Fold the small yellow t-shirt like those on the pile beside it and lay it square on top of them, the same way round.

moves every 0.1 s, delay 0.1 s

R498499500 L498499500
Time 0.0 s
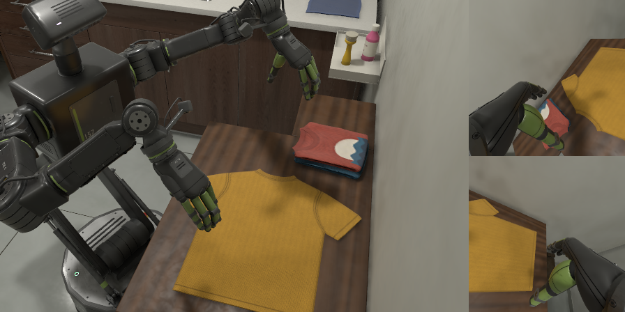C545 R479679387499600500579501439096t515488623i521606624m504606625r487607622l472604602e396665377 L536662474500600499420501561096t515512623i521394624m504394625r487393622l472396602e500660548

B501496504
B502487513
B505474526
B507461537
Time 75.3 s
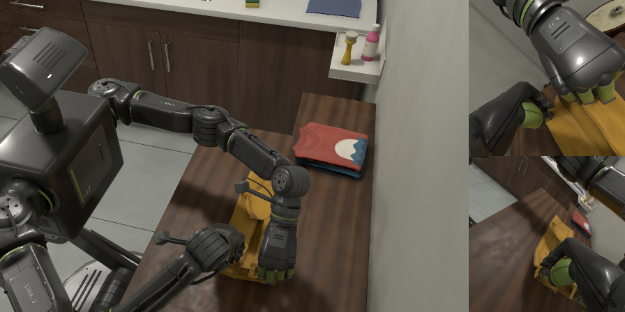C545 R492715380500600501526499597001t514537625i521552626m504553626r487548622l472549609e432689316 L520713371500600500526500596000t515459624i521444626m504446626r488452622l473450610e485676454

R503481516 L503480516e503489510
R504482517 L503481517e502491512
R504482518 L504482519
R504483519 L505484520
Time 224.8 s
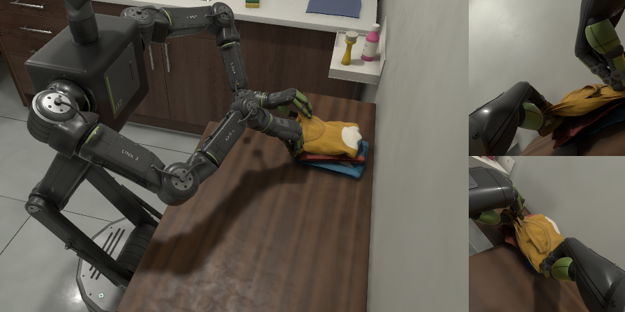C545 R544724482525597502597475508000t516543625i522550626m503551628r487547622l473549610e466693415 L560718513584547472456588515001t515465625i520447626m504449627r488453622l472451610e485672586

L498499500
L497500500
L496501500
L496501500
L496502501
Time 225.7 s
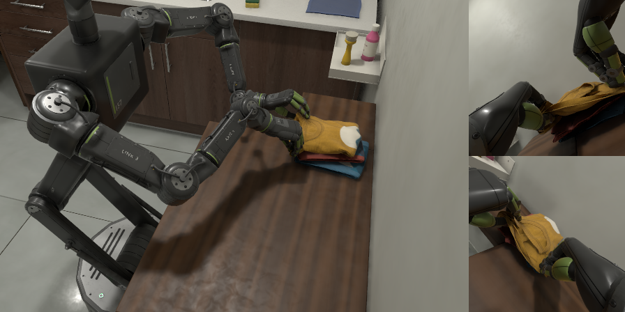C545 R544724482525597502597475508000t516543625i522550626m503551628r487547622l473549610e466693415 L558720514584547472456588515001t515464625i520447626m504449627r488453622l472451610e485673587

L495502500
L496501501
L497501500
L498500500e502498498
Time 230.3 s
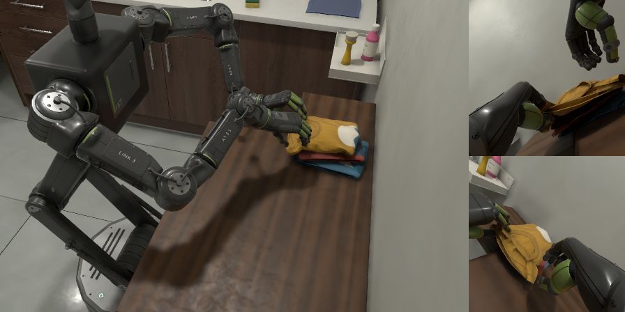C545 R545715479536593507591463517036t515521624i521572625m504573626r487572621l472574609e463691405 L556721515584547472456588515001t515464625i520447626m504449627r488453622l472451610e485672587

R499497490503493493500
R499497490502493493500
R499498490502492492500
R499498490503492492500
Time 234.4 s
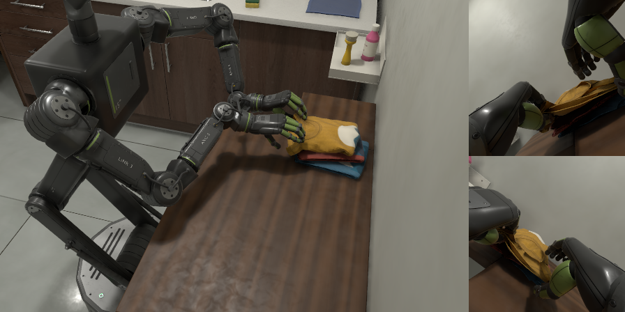C545 R544722488562579495578438493070t515504624i521589625m504589626r487590621l473589609e453711427 L556721515584547472456588515001t515464625i520447626m504449627r488453622l472451610e485673587

R508499498e509491498
R508500498e508492499
R507499498e508491499
R507499498e508491499
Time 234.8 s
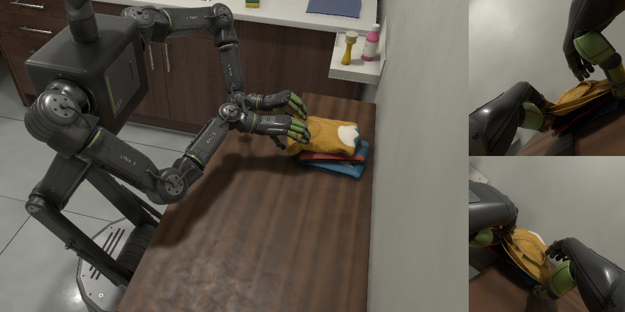C545 R547722487562579495578438493070t515504624i521589625m504589626r487590621l473589609e457707426 L556721515584547472456588515001t515464625i520446626m504449627r488453622l472451610e485673587

R507498498e508491499
R504496499e507491499
R501493500e506491498
R499492499e506492497
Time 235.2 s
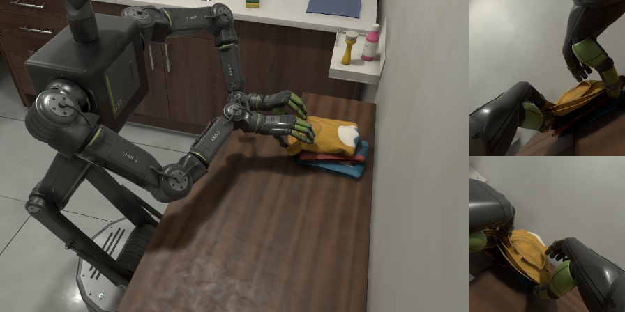C545 R550721487562579495578438493070t515504624i521589625m504589626r487590621l473589609e460704425 L556721515584547472456588515001t515464625i520446626m504449627r488453622l472451610e485672587

R499492499e506492497
R499492499e506491497
R500491499e506491497
R501495499e506492498
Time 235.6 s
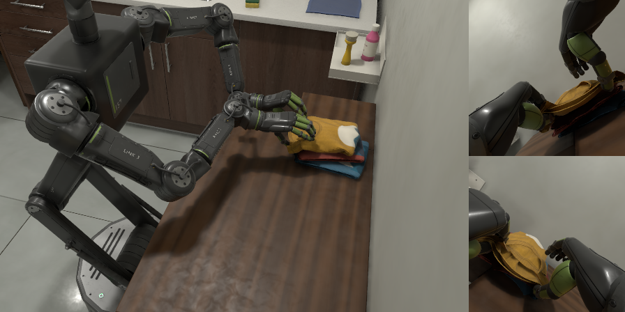C545 R550718487562579495578438493070t515504624i521589625m504589626r487590621l473589609e462700424 L556721515584547472456588515001t515464625i520446626m504449627r488453622l472451610e485673587

R503497499e506491499
R504499498e506491500
R505498499e505491501
R504499499e505492501
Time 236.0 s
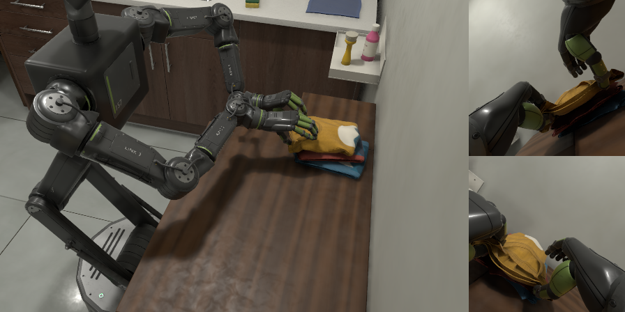C545 R552718486561579495578438493070t515504624i521589625m504589626r487590621l473589609e465696423 L556721515584547472456588515001t515464625i520446626m504449627r488453622l472451610e485673587

R504498499e505492501
hold
hold
hold
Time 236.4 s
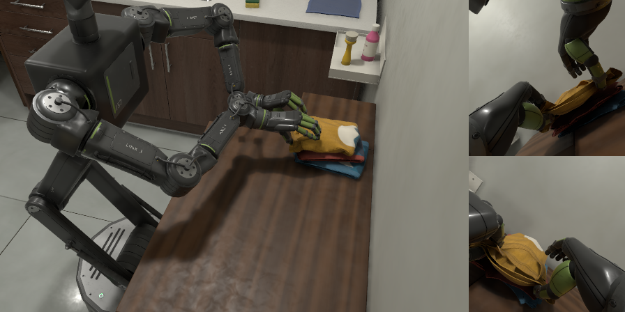C545 R554718486562579495578438493070t515504624i521589625m504589626r487590621l473589609e466694423 L556721515584547472456588515001t515464625i520446626m504449627r488453622l472451610e485673587

hold
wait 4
R500499499500500498500t500510500i500491500m500492500r500491500l500493500
R500499499499499497500t500513500i500488500m500488500r500488500l500490500e502496499
R500499499499499496500t500502500i500498500m500496500r500494500l500496500e503495498
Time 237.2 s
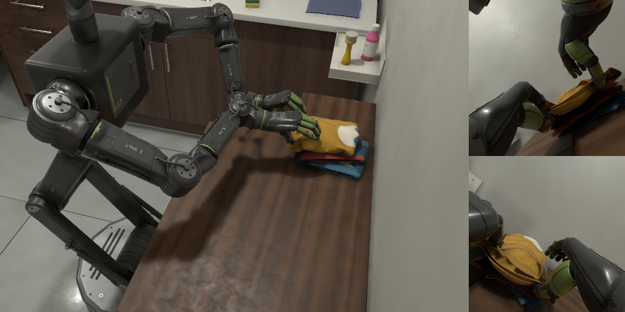C545 R554718486563577494577437494056t515511624i521581625m504582626r487582622l473582610e466694423 L556721515584547472456588515001t515464625i520446626m504449627r488453622l472451610e485673587

R500498499500499496500t500506500i500498500m500499499r500495500l499497499
R500499499500499496500t500503500i500496500m500497500r500497500
R500499499500499496500i500495500m500495500
R500500499500500496500t500501500i500499500m500499500r500496500l500497500
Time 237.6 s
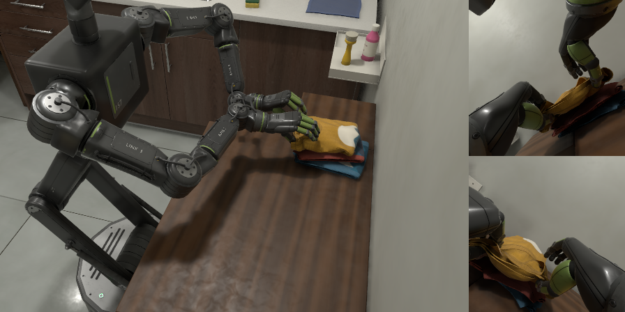C545 R555718486568573495573432495047t515516624i521577625m504578625r487577622l472579609e466694422 L556721515584547472456588515001t515464625i520446626m504449627r488453622l472451610e485673587

R501500500500500497500t500508499i500497499m500498499r500495500l500496500
R501500500500499497500t500503500i500498500m500499500r500495500l500495500
R501500499500499497500t500507500i500495500m500497500
R501501498500500497500t500497500i500501500m500499500r500504500l500503500
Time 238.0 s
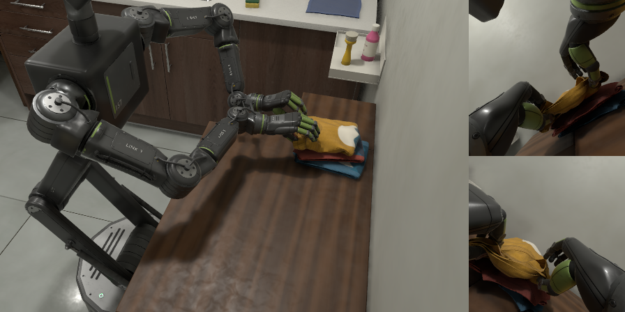C545 R556718486571570496570429496041t515520624i521575625m504576625r487572622l472574609e466695422 L556721515584547472456588515001t515464625i520446626m504449627r488453622l472451610e485673587

R501500499500499497500t500497500
R501500500500499497500i500502500m500501500
R501500499
R500500499500500498500
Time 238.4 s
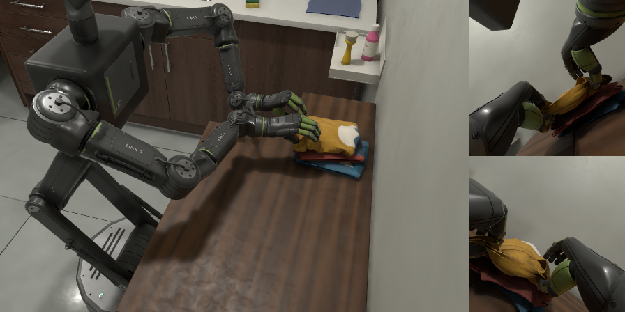C545 R557719486574567496567426496044t515517624i521576625m504576625r487577622l472578609e465695422 L556721515584547472456588515001t515464625i520446626m504449627r488453622l472451610e485673587

hold
hold
hold
Rt500505500i500496500m500495500r500495500l500494500
hold
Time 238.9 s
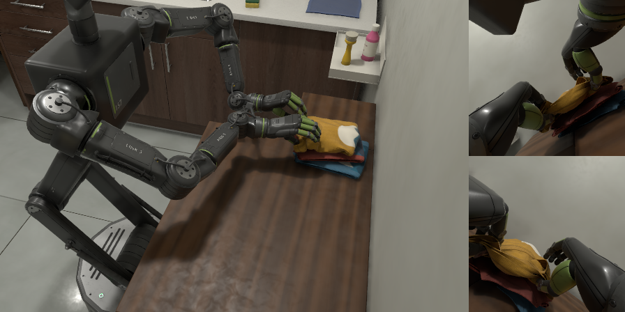C545 R557719486575566496566425496042t515518624i521575625m504576625r487576622l472577609e465696423 L556721515584547472456588515001t515464625i520446626m504449627r488453622l472451610e485673587

Rt500505500i500496500m500495500r500495500l500494500
Rt500504500i500496500m500495500r500495500l500494500
Ri500496500m500495500r500495500l500495500
Rt500503500i500496500m500495500r500495500l500495500
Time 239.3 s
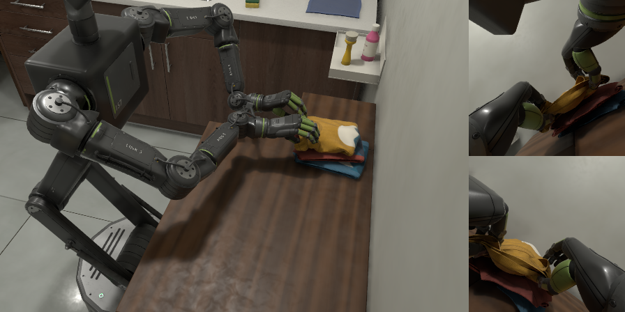C545 R557719486575566496566425496031t515523624i521570625m504568625r487569622l472569609e465696423 L556721515584547472456588515001t515464625i520446626m504449627r488453622l472451610e485673587

Rt500503500i500496500m500495500r500495500l500495500
Rt500504500i500496500m500495500r500495500l501495500
Rt499504500i500496500m500495500r500495500l501495500
Rt499504500i500496500m500495500r500495500l500495500
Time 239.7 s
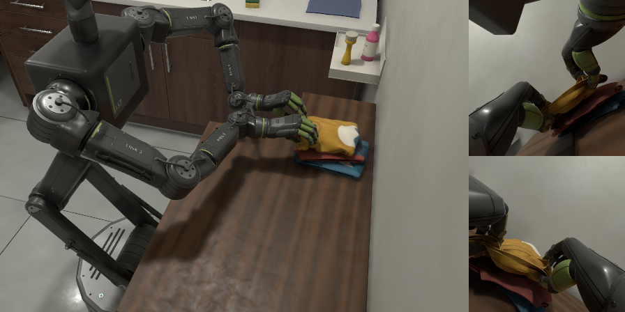C545 R557719486575566496566425496022t515527624i521565625m504562625r487563622l473563609e465696423 L556721515584547472456588515001t515464625i520446626m504449627r488453622l472451610e485673587

Rt500504500i500496500m500495500r500495500l500496500
Rt500505500i500495500m500495500r500495500l500496500
Rt500505500i500495500m500495500r500495500l500495500
Rt500505500i500495500m500495500r500495500
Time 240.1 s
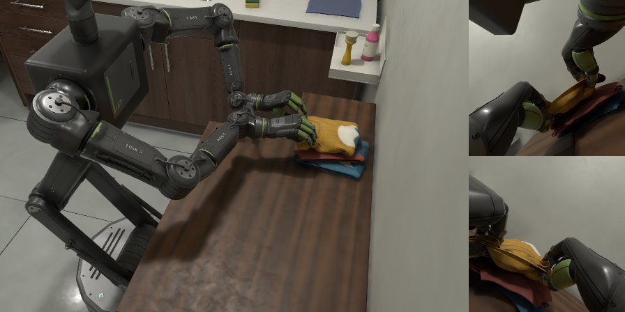C545 R557719486575566496566425496012t515532624i521560625m504557625r487557622l472557609e465696423 L556721515584547472456588515001t515464625i520446626m504449627r488453622l472451610e485673587

Rt500505500i500495500m500495500r500495500l500495500
Rt500506500i500495500m500494500r500495500l500495500
Rt500507500i500494500m500494500r500495500l500495500
Rt500508499i500493499m500493499r500495500
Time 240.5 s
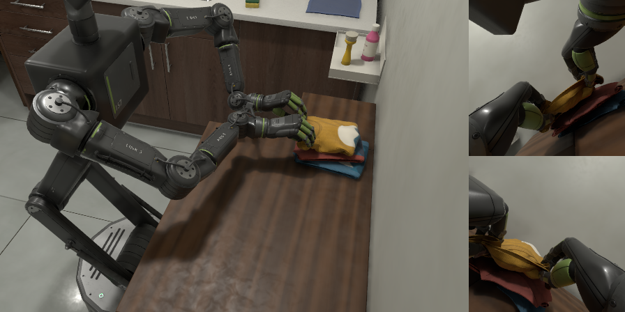C545 R557719486575566496566425496006t515533626i521556626m504553627r487550622l472551609e465696423 L556721515584547472456588515001t515464625i520446626m504449627r488453622l472451610e485673587

Rt500504498i500492498
Rt500508498i500495499m500496498
Rt501517495i499493497m501494496
Rt502526492i499489496m501493496
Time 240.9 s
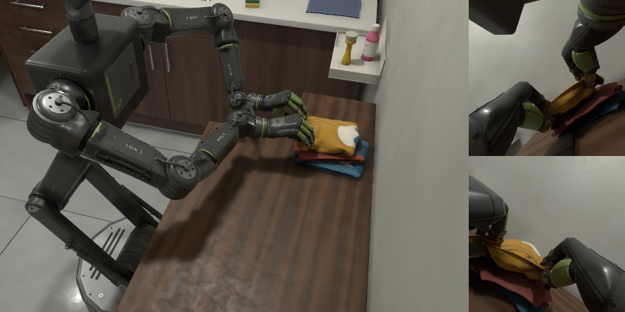C545 R557719486575566496566425496004t515533626i521553626m504551627r487547622l472549609e465696423 L556721515584547472456588515001t515464625i520446626m504449627r488453622l472451610e485673587

Rt502530489i498487494m501491495
R498499500500500501500
R498500500500500502500
R498500499
R498500499500500501500
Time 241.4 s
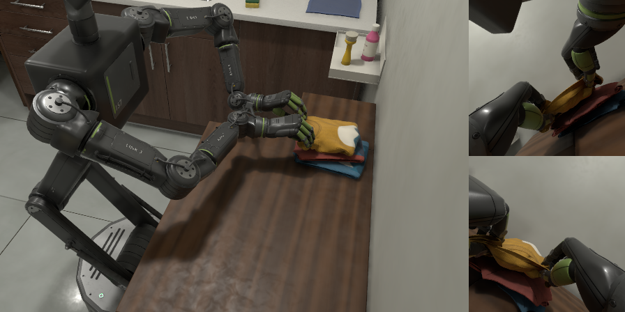C545 R557719486573568496568426497003t515535626i519554626m504552627r487547622l472549609e465696423 L556721515584547472456588515001t515464625i520446626m504449627r488453622l472451610e485673587

R497501499500500502500
R497501499
R498501499500500502500
R498501499
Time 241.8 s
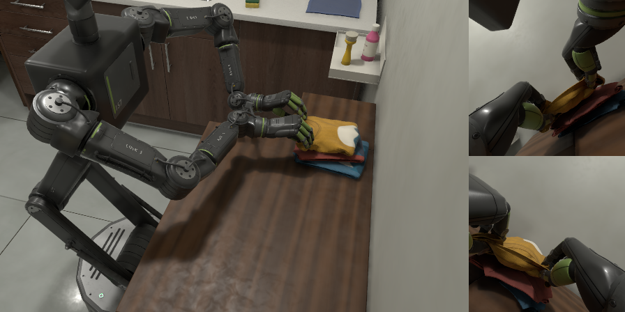C545 R556720486572569496569428497003t515535626i519554626m504552627r487547622l472549609e465696422 L556721515584547472456588515001t515464625i520446626m504449627r488453622l472451610e485673587

R498500499501500502500
R497501499
R497501499500500502500
hold
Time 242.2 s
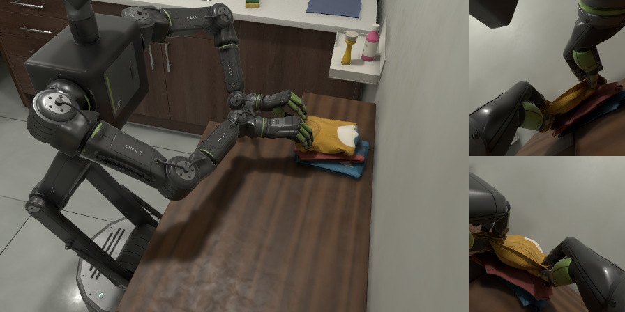C545 R555721486570571496571430496003t515535626i519554626m504552627r487547622l472549609e465696422 L556721515584547472456588515001t515464625i520446626m504449627r488453622l472451610e485673587

R498500499500500501500
R497501499500500502500
R497501499
R498501499500500502500
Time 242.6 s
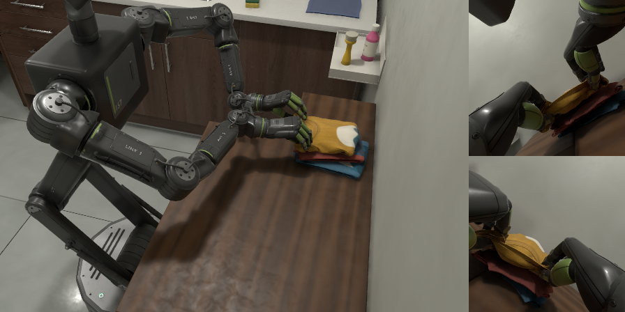C545 R555722486568573496573432496003t515535626i519554626m504552627r487547622l472549609e465696422 L556721515584547472456588515001t515464625i520446626m504449627r488453622l472451610e485673587

hold
hold
hold
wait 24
R498494499 L500495498500499501500
